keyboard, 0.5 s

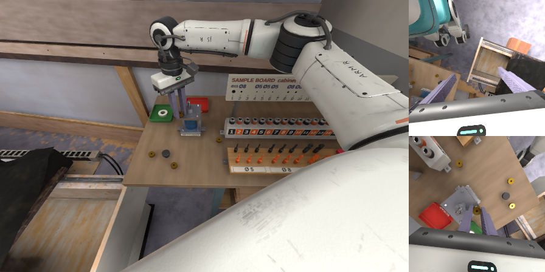R -96 356 416, 0 100 0, -73 0 -69, 23. L -384 144 9, 0 100 0, -89 0 -45, 128. Base. Head -26 50. Camera 489, 0 77 64, 100 0 0

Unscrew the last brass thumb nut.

R> e6 z11
